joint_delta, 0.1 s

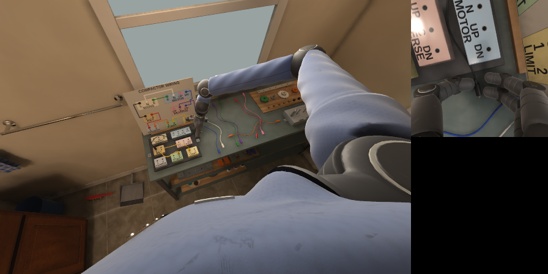R joints 73 40 -105 102 -57 -16 163, 678 -157 872, 4 16 -99, 96 -27 0, 17, tips 0 -21 159, 15 19 160, -15 18 160. Torso joints 932. Base. Head -19 58. Camera 122 -30 1733, 49 -17 -85, -33 -94 0

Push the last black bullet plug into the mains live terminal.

R500498494496506503489493t500502500i500495500m500495500 T502 B500500500
